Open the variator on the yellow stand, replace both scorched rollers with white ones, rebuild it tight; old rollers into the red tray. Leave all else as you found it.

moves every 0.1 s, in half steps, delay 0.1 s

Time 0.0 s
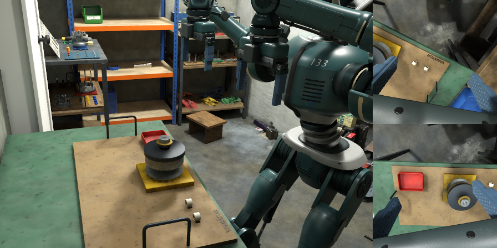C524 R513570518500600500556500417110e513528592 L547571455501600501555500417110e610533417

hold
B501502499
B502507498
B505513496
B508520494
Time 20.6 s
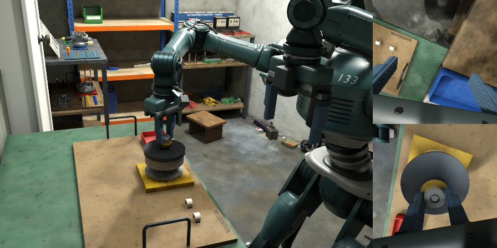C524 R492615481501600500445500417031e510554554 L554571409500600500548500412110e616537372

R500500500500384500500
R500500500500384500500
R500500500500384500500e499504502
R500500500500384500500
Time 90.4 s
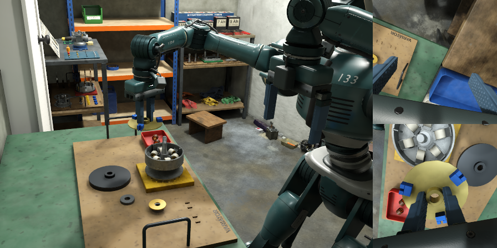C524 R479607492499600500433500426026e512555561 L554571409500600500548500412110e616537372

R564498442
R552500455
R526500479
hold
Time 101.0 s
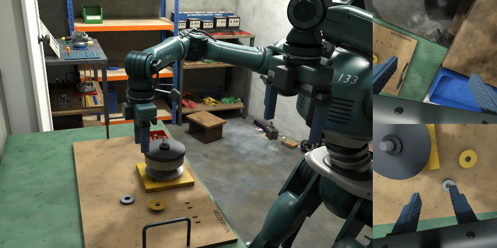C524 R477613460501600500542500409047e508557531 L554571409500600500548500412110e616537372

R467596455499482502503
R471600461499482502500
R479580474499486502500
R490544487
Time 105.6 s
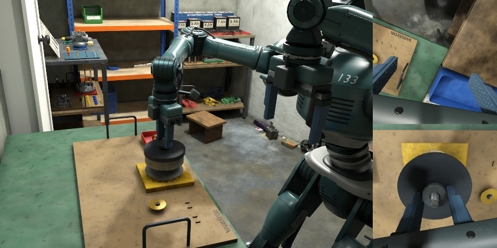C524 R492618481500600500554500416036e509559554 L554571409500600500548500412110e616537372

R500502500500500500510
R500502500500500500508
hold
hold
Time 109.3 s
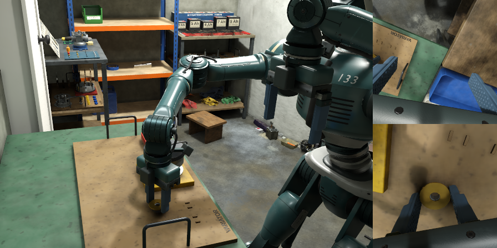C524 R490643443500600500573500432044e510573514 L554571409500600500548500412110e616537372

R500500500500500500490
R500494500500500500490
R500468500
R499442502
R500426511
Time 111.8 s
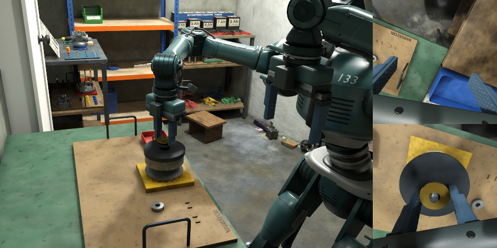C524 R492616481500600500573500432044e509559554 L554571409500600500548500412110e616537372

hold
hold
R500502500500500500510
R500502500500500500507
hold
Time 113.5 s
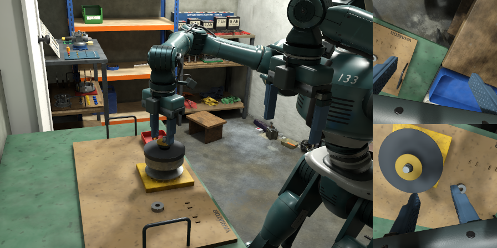C524 R491610462500600500574500433048e508557533 L554571409500600500548500412110e616537372

R496572427
R496584438499500502496
R496592448e507540442
R496586457
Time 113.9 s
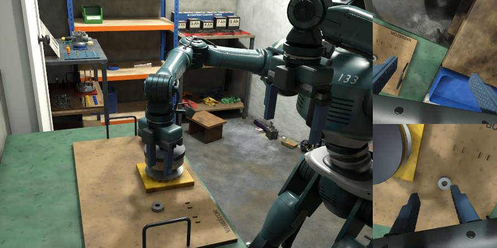C524 R491623448501600500574500432047e509563521 L554571409500600500548500412110e616537372

R498552475
R499520493
hold
hold
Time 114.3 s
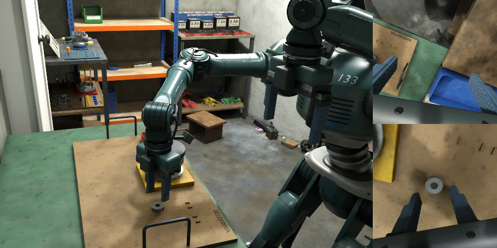C524 R491635442500600500574500432044e510568514 L554571409500600500548500412110e616537372

hold
hold
R500534500
R500564500
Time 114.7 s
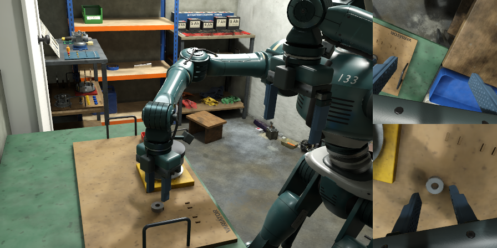C524 R490635442500600500574500432044e510568515 L554571409500600500548500412110e616537372

R500560500
R500528500
R500508500
hold
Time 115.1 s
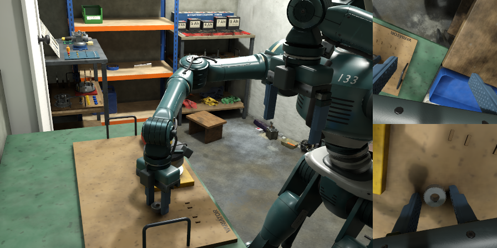C524 R491645442500600500574500432044e510574514 L554571409500600500548500412110e616537372

hold
R500500500500500500460
R500500500500500500460
R500500500500500500461
hold
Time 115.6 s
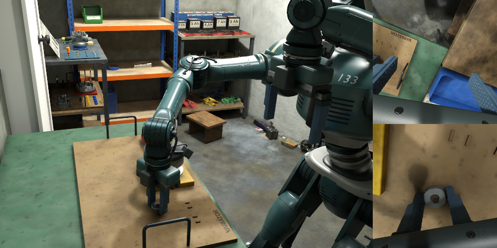C524 R490645443500600500574500432031e510574514 L554571409500600500548500412110e616537372

R500498500
R500488500
R502474501
R502450512
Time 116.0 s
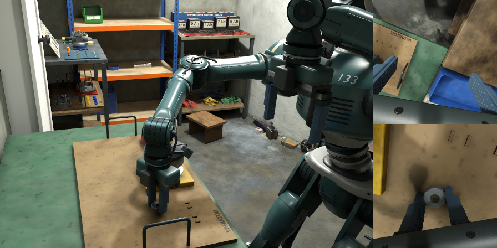C524 R490645443500600500574500432031e510573514 L554571409500600500548500412110e616537372

R502430525500498500500
R502416542500494500500
R503412554500490500500
R504410562500486500500
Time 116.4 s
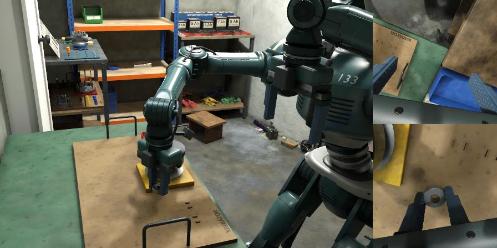C524 R491632447500600500575500434031e508566520 L554571409500600500548500412110e616537372

R503414569501484498500
R504428582501486498500
R505442591501486498500
R505458602501486498500e511480598
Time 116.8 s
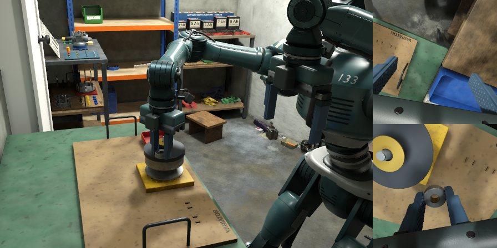C524 R491613465499600500582500443031e508557541 L554571409500600500548500412110e616537372

R506472598501486498500
R503486564
R501496524
hold
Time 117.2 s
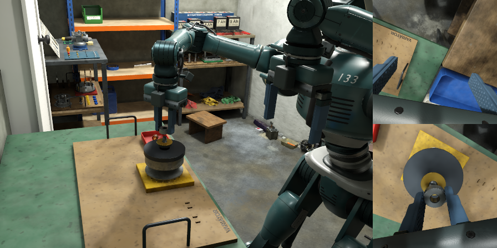C524 R492607481500600499586500449031e510556554 L554571409500600500548500412110e616537372

hold
R500516500
R500530500
R500532500
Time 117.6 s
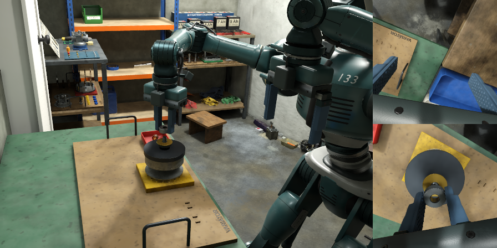C524 R492608481500600500586500449031e510556554 L554571409500600500548500412110e616537372

R500522500
R500514500499500502500
R500510500
R500506500
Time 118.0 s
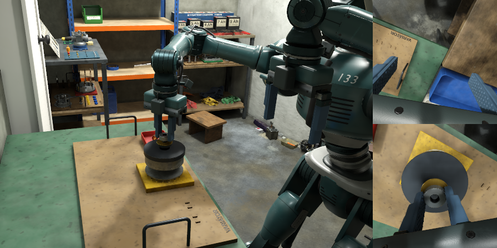C524 R492614481500600500586500449031e510559555 L554571409500600500548500412110e616537372

hold
hold
R501502498500546500500
R501502498500592500500e502490496
R501502498498614499500
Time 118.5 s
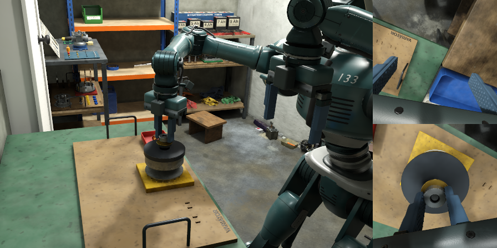C524 R492614481499600500580501440031e510559554 L554571409500600500548500412110e616537372

R501502498498616499500
R501502498498618499500
R501502498498616499500e502490501
R501502498497616501500
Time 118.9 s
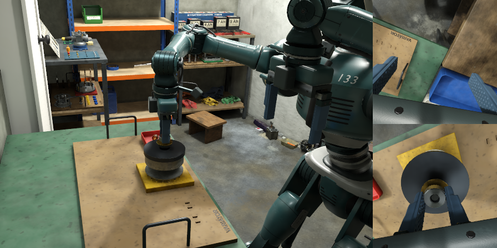C524 R492614481500600500510501401031e510557554 L554571409500600500548500412110e616537372

R501502498497616501500
R501502498497616501500
R501502498497616501500e503490499
R501502498497616501500
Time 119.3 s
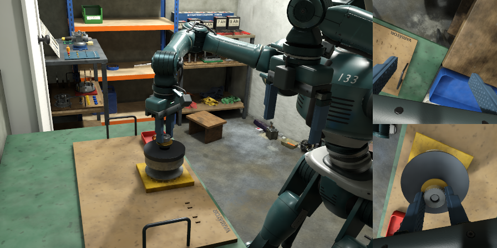C524 R492614481500600501433500426031e510555554 L554571409500600500548500412110e616537372

R501500498497618501500
R501500498497618501500
R501500498497616501500e503488499
R501500498499616502500
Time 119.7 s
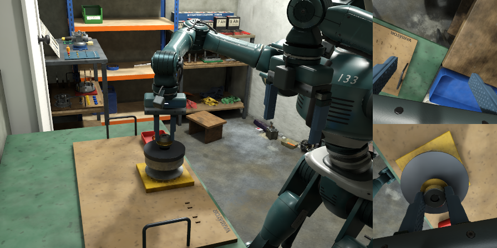C524 R492614481500600500401500511031e511553554 L554571409500600500548500412110e616537372

R501500498500616500500
R501500498500616500500e503486497
R501500498499616502500
R501500498499616502500
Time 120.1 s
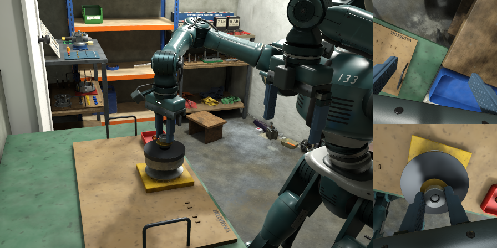C524 R492614481500600500433500574031e511551554 L554571409500600500548500412110e616537372

R501500498498616499500
R501500498498616499500e504484495
R501500498498616499500
R501500498498616499500
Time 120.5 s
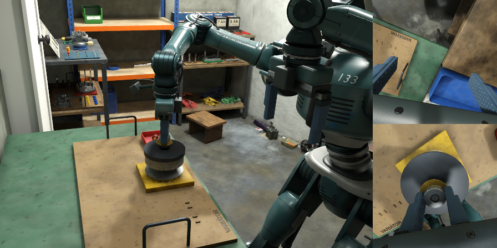C524 R492614481500600500511500599031e512548553 L554571409500600500548500412110e616537372

R501500498497616501500
R501500498497616501500e506482496
R501500498497608501500
R501500498500570500500
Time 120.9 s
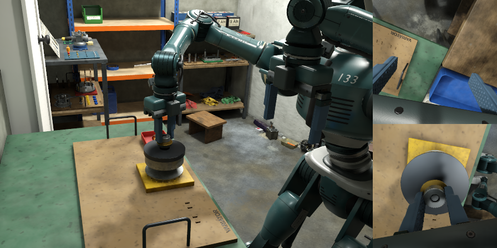C524 R492614481500600500586500551031e513544552 L554571409500600500548500412110e616537372

hold
hold
hold
R500500500500456500510
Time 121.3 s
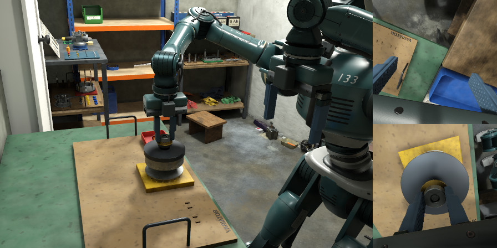C524 R492614481500600501595500531031e513544552 L554571409500600500548500412110e616537372

R501500498500412500508
R500500500500392500500
R500500500500392500500
R499500502500392500500e498510506
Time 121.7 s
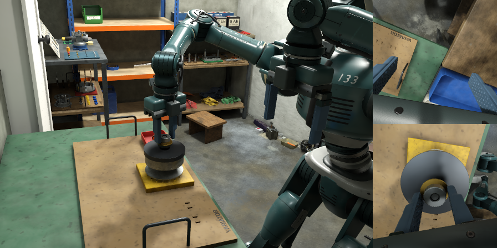C524 R492614480500600500569500573039e512546552 L554571409500600500548500412110e616537372

R500500500500390500500
R498500499500392500500
R500500500500392500500
R499500502502392501500e498508504
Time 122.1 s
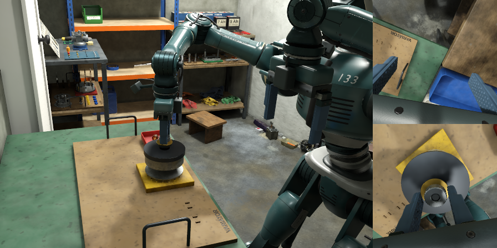C524 R492614481500600500488500599039e511550553 L554571409500600500548500412110e616537372

R500500500502392501500
R500500500500390500500
R500500500500390500500
R500500500500392500500e499506502
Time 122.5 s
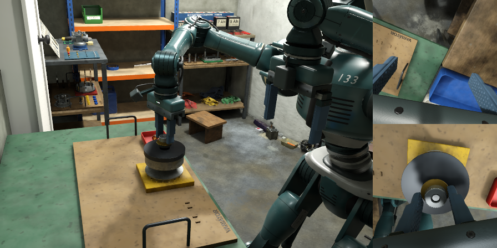C524 R492614481500600500428500569039e511551553 L554571409500600500548500412110e616537372

R500500500500392500500
R500500500500392500500
R500500500502392501500
R500500500502392501500
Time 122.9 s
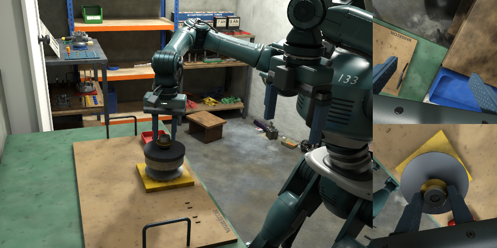C524 R492614481500600500400500498039e511553554 L554571409500600500548500412110e616537372

R500500500500390500500e498504499
R500500500501392498500
R500500500500392500500
R500500500502392501500
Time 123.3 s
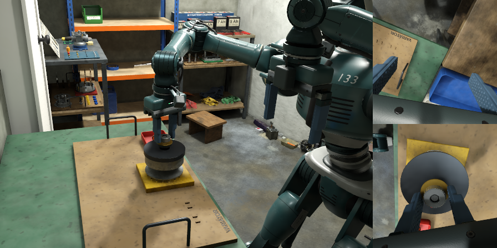C524 R492614481500600500431500428039e510555554 L554570409500600500548500412110e616537372

R499500502502392501500
R500500500500392500500e500502500
R500502500501392498500
R500500500500392500500
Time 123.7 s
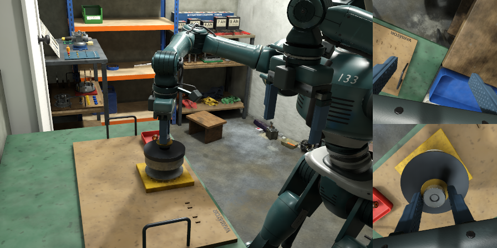C524 R492614481499600500501500400039e510557554 L554571409500600500548500412110e616537372

R500500500502392501500
R502500501502392501500
R501498498500406500461e499502497
R500500500500480500500
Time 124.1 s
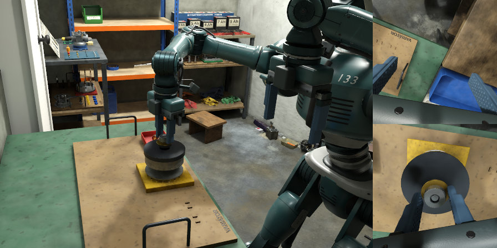C524 R492614481499600500577500437039e510559555 L554571409500600500548500412110e616537372

R500500500500562500500
R500500500500606500500
R500500500500614500500e502490501
R500500500498614499500
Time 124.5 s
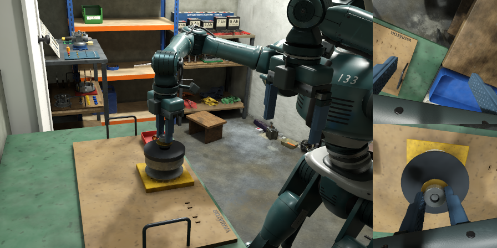C524 R492614481499600500554500416030e510558554 L554571409500600500548500412110e616537372

R500500500498614499500
R501500498498616499500e503488499
R501500498497614501500
R501500498497614501500
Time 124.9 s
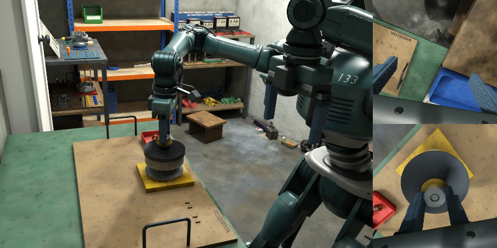C524 R492614481500600500465500406030e510555554 L554571409500600500548500412110e616537372

R501500498497614501500
R501500498497614501500
R501500498497614501500e503488499
R501500498499614502500
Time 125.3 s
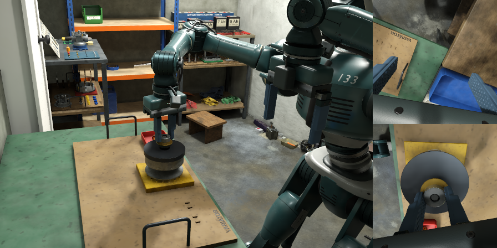C524 R492614481500600500412500452030e510555554 L554571409500600500548500412110e616537372

R501500498499614502500
R501500498499614502500
R501500498499614502500e504486500
R501500498499614502500
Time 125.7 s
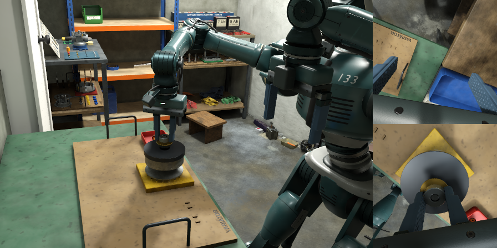C524 R492614481500600500405500532030e511553554 L554571409500600500548500412110e616537372

R501500498499614502500
R500500500499614502500
R500500500500614500500e503484497
R500500500500614500500
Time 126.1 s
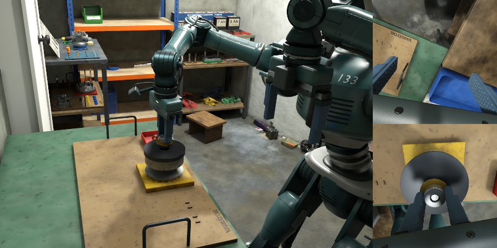C524 R492614481500600500459500591030e511551554 L554571409500600500548500412110e616537372

R500500500500614500500
R500500500500614500500
R500500500499614502500e505484498
R500500500497616501500
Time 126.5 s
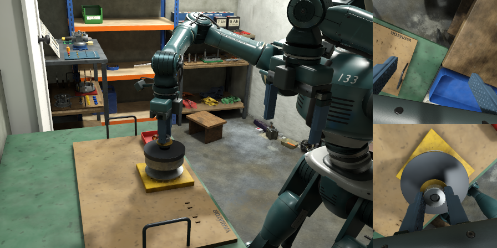C524 R492614481500600500539500592030e512548553 L554571409500600500548500412110e616537372

R500500500497616501500
R500500500499614502500
R500500500500606500500e507482494
R500500500499568502500
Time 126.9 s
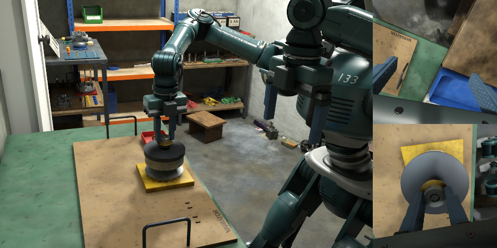C524 R492614481500600500597500524030e513544552 L554571409500600500548500412110e616537372

R500500500499526502500
hold
hold
R500500500500454500510
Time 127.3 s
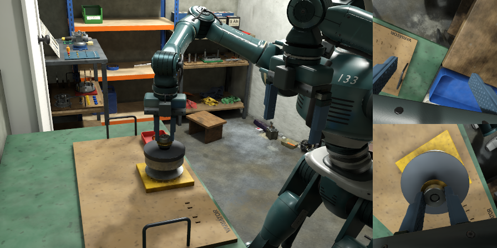C524 R492614481500600500600500504030e514543552 L554571409500600500548500412110e616537372

R500500500500408500508
R500500500500386500500
R500500500502384501500
R500500500500384500500e497510503
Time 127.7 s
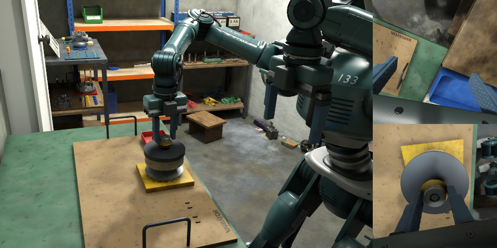C524 R492614481500600500585500553038e513546552 L554571409500600500548500412110e616537372

R500500500500384500500
R500500500499384502500
R500500500500384500500
R500500500502384501500e497510501
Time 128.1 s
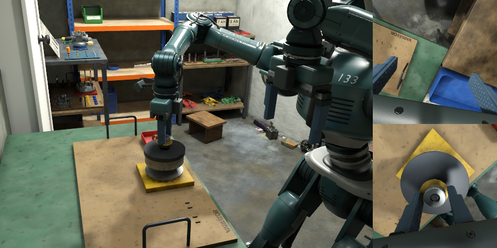C524 R492614481500600500517500599038e512549553 L554571409500600500548500412110e616537372

R498500499502384501500
R500500500500384500500
R500500500500384500500
R499500502500384500500e498508504
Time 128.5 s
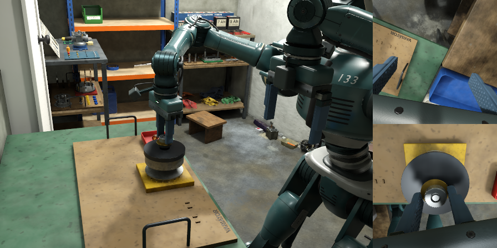C524 R492614481500600500438500579038e511551553 L554571409500600500548500412110e616537372

R500500500500384500500
R500500500500384500500
R500502500502384501500
R500502500502384501500e498506499
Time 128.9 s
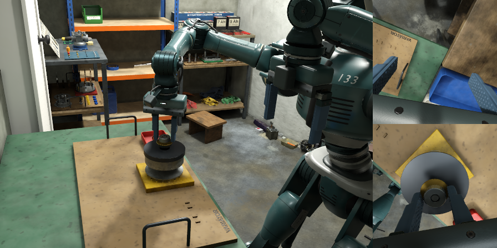C524 R492614481500600499400500507038e511554554 L554571409500600500548500412110e616537372

R501500498500384500500
R500498500500384500500
R499500502503384499500
R500502500503384499500e499502497
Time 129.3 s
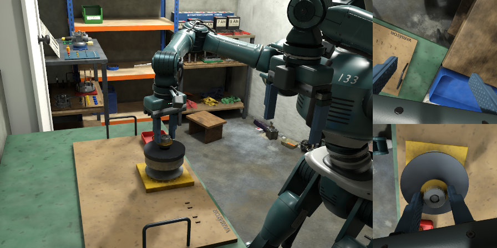C524 R492614481499600499428499431038e510556554 L554571409500600500548500412110e616537372

R501500498500384500500
R500498500500384500500
R499500502500384500500
R500502500500384500500
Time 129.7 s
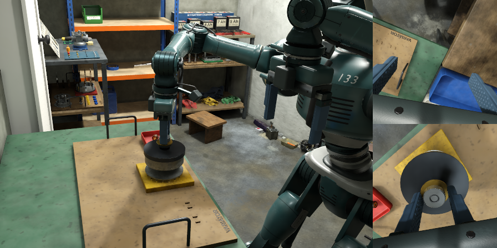C524 R492614481500600500503500400038e510557554 L554571409500600500548500412110e616537372

R500500500502400501462
R500500500502478501500e501496498
R501500498500562500500
R501500498498606499500
